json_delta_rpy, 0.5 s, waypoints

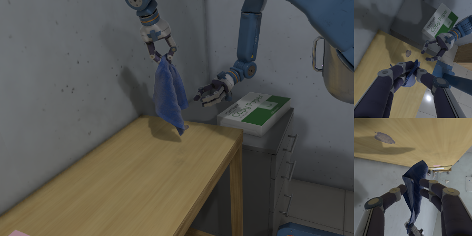R 573 -44 260, 48 83 -28, -87 50 -1, 27, tips 0 -23 146, 12 21 147, -12 22 146. L 646 50 436, -1 -42 -91, -93 -34 16, 0, tips 0 5 146, 12 -6 147, -12 -5 147. Camera 156 868 664, 46 -78 -42, -88 -46 -11

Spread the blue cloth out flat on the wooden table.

{"right": {"position": {"x": 15.7, "y": 26.7, "z": 6.7}, "rotation": {"roll": 9.4, "pitch": -4.2, "yaw": -7.6}, "grip": 0.22, "thumb": {"thumb_x": 0.0, "thumb_y": -0.8, "thumb_z": 0.3}, "index": {"index_x": 0.0, "index_y": 0.9, "index_z": 0.4}, "middle": {"middle_x": 0.0, "middle_y": 0.3, "middle_z": 0.0}}, "left": {"position": {"x": 0.0, "y": 0.2, "z": 0.1}, "rotation": {"roll": 0.0, "pitch": 0.0, "yaw": -0.1}, "thumb": {"thumb_x": 0.0, "thumb_y": -26.2, "thumb_z": -16.0}, "index": {"index_x": 0.0, "index_y": 20.0, "index_z": -10.0}, "middle": {"middle_x": 0.0, "middle_y": 19.8, "middle_z": -9.8}}}
